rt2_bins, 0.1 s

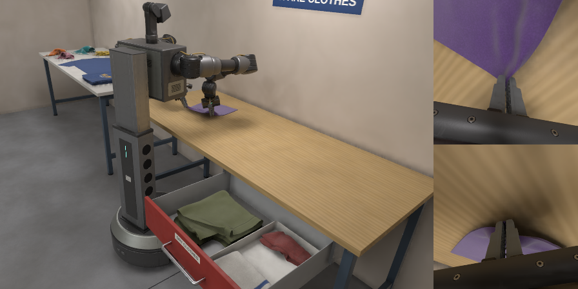R 410 -142 211, 35 15 -93, -74 65 -18, 4. L 409 88 212, 35 -14 -93, -91 -27 -31, 4. Base. Camera -1178 -1366 968, 72 53 -44, 61 -79 4

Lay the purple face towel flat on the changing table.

0 126 128 126 126 130 128 241 125 128 125 131 132 128 255 128 128 128
